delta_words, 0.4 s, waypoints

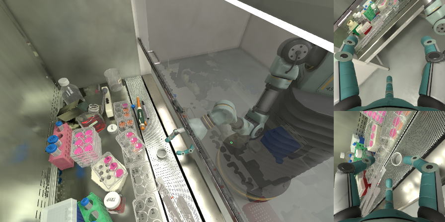R 33 588 333, -80 53 -28, 50 85 18, 72, tips 0 -45 147, 38 22 147, -38 22 147. L 571 448 165, -86 50 2, 1 -2 100, 142, tips 0 82 147, 71 -41 147, -71 -41 147. Camera 677, 1 76 66, 100 -1 0

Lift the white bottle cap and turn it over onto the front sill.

R left 50 down 50 near 11 tipnear 4 tipleft 10 open 1t500499500i500500500m500500500 L right 0 tipaway 0
